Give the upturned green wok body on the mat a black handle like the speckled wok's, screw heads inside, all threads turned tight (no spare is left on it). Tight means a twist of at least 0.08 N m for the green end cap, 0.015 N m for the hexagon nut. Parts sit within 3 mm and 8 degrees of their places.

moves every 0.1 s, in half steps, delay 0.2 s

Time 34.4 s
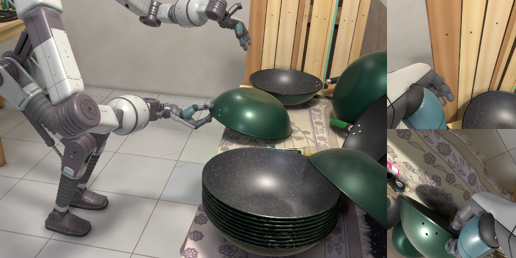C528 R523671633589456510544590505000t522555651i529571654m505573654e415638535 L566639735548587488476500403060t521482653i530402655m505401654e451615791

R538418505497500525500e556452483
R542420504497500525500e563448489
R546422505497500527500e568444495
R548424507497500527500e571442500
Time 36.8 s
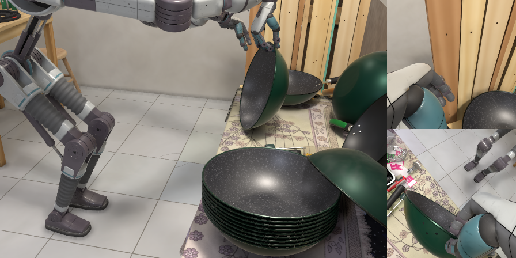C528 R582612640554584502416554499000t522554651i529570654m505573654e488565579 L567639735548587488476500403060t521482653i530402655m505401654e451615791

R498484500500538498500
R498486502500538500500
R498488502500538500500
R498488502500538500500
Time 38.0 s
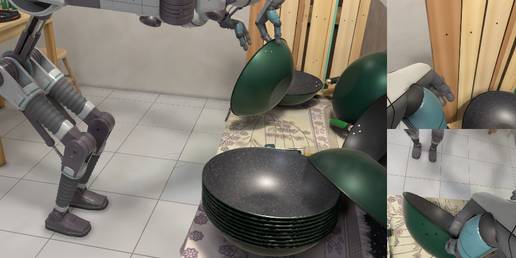C528 R582608639537584461442554561000t521555651i529570654m505573654e489562588 L567639735548587488476500403060t521482653i530402655m505401654e451615791

R500494502502538500500e502478500
R500496502502536500500e502476498
R502494500502538500500
R502496500502538500500e500486500
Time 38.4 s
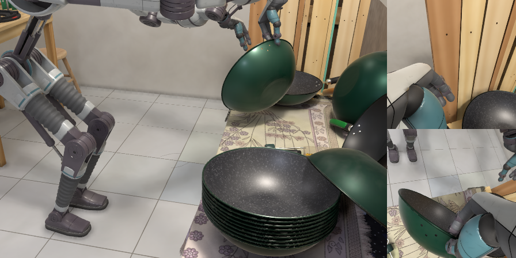C528 R581608638523585452464553576000t521554651i529570654m505574654e490558588 L566639735548587488476500403060t521482653i530402655m505401654e451615791

R502496500502538500500e502480500
R502494498502538498500
R500494500502538500500
R500494500502536500500e500494498
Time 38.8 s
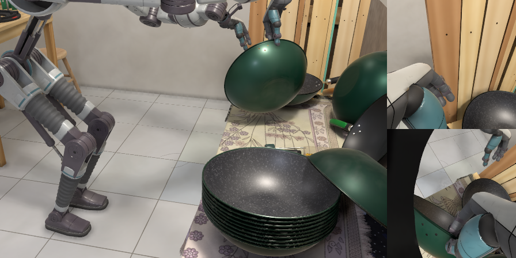C528 R581608638508585448488553584000t521554651i529571654m505572654e490555588 L567639735548587488476500403060t521482653i530402655m505401654e451615791

R500496500502536500500
R500494498502538500500
R502494498502538500500
R502494498502536498500t504526487i500477489m501488494
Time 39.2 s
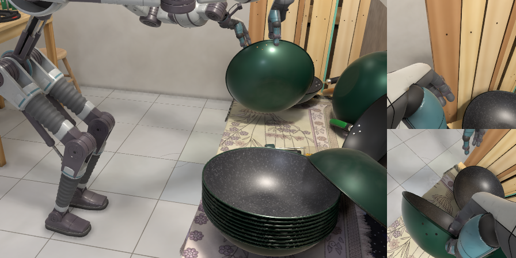C528 R581608638494585448509553585000t521555651i529570654m505573654e490555588 L567639735548587488476500403060t521482653i530402655m505401654e451615791

R502496498502536498500
R501496496502538498500
R499496496502538500500e500494490
R499496496502534500500
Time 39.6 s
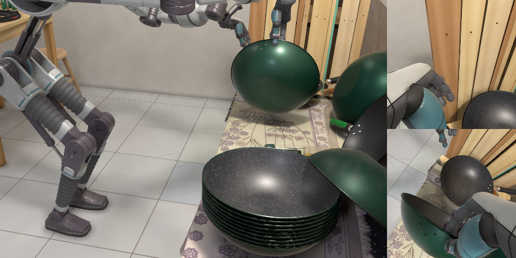C528 R581608637481585452533552579000t524554652i540567653m506573654e490556587 L567639735548587488476500403060t521482653i530402655m505401654e451615791

R500496498500520500500
R500496500t503528487m501485493
hold
R500494502502500500500
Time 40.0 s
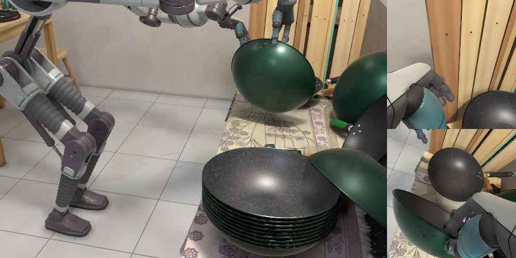C528 R581609636473585455545552572000t523553652i540566653m506574654e490555586 L567639735548587488476500403060t521482653i530402655m505401654e451615791

R498494500502504500500t503528486i489480489m500487493
R500498498502516502500
R502502498502530502500
R502504498502536500500t507527487i494479490m501486493
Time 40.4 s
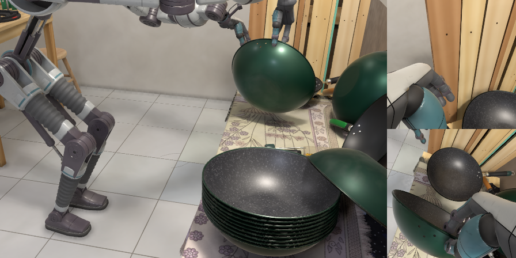C528 R580609636470585457549552570000t521554651i535567653m506575654e489555585 L566639735548587488476500403060t521482653i530402655m505401654e451615791

R499504496500538498500
R499504494500538498500t510527487i498479490
R499504496502538500500i504481492m500489494e497504484
R501504494502538500500t512527487i502479491
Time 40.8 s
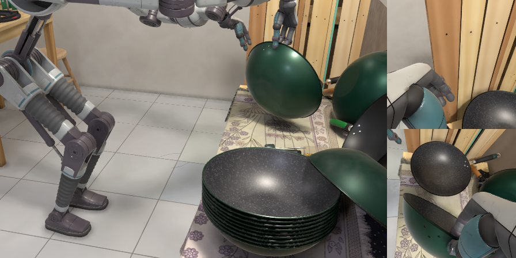C528 R580611636459586469568552551000t520554651i532569654m507573653e489557583 L567639735548587488476500403060t521482653i530402655m505401654e451615791

R499504494502536498500i495477489
R497504495502536498500i499478490
R493506493502534498500e492504469
R473510489504522487500i494476488e481516426
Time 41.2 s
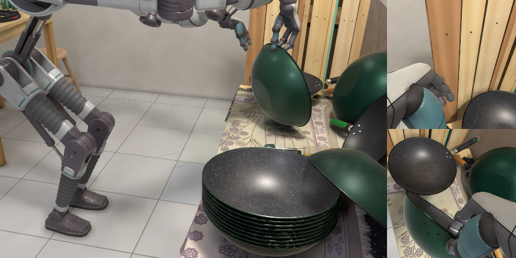C528 R580613635453586480579551533000t524554651i535569654m506573653e488559579 L567639735548587488476500403060t521482653i530402655m505401654e451615791

R454516485507508476500i503479491e462532383
R438524478511500471500e449540369
R430530475512498469500i498476489m501490496e437544368
R426536478512500467500t505527487i497475488e431548377
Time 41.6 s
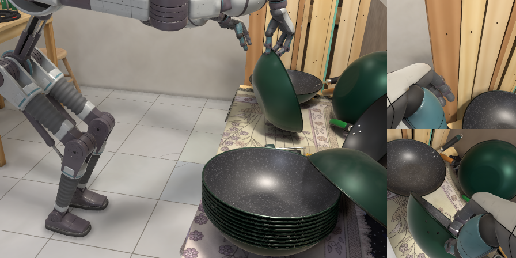C528 R570619632467594489590535527000t524554651i532571654m506571652e481565558 L567639735548587488476500403060t521482653i530402655m505401654e451615791

R427540480512500467500e425552389
R429548480512498467500e421556402
R433558479512498467500i503477490m500492496e420560414
R436562478512500467500i504478491e415562423
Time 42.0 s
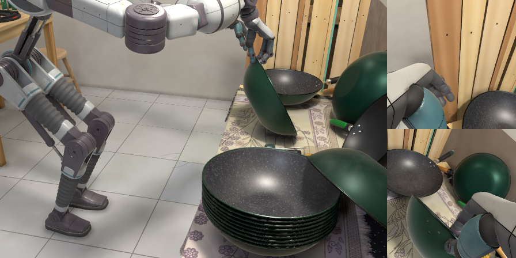C528 R555628628492600497595508529000t523554651i525571654m507570653e465575534 L566639735548587488476500403060t521482653i530402655m505401654e451615791

R439564480512500467500t505527487i502477490e413566434
R439564482512498467500t501528486i497475487e409570443
R442566483512498467500e407574453
R448568484511500465500t502527487i500476489e403578462
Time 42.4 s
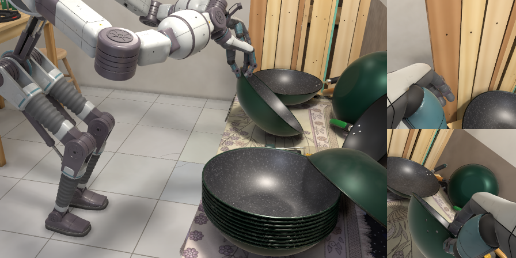C528 R545640624514599504595485529000t525554651i529571654m507570652e446590519 L566639735548587488476500403060t521482653i530402655m505401654e451615791

R450572485511500465500i504478491
R460568485511500471500
R478550490506500480500
R487528496505500485500i501477489m500493497
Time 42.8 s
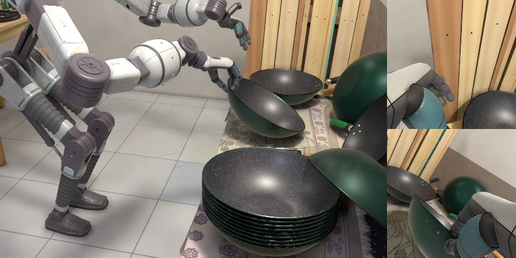C528 R535653621537592512588461527000t524554651i528571654m507570652e425606513 L566639735548587488476500403060t521482653i530402655m505401654e451615791

R489524496504500489500
R489524494504500489500
R489526496504500489500e466528503
R489528496504500489500t503528487e466530505
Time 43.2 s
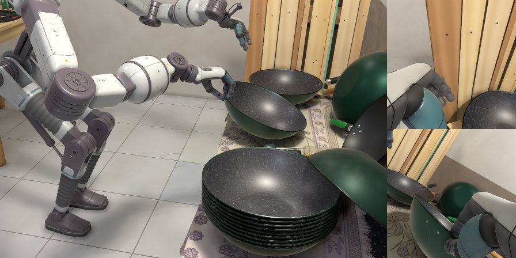C528 R532659620547587515583451526000t523554651i524571654m507570652e417614513 L566639735548587488476500403060t521482653i530402655m505401654e451615791

R491524496504500487500e465532507
R491524496504500487500
R489524498506500489500
R491526498506502489500t502527487m500494497
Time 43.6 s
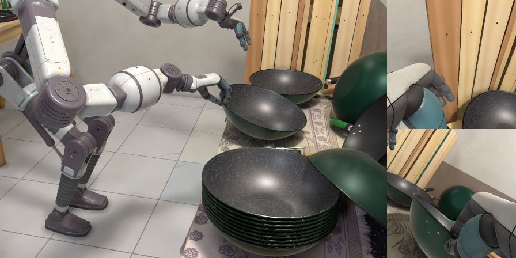C528 R530663620553583517579444525000t523554651i524571654m507570652e409620514 L566639735548587488476500403060t521482653i530402655m505401654e451616791

R491526498504502487500
R491524498504500487500
R491524498505500487500
R491526498505500487500e456540525
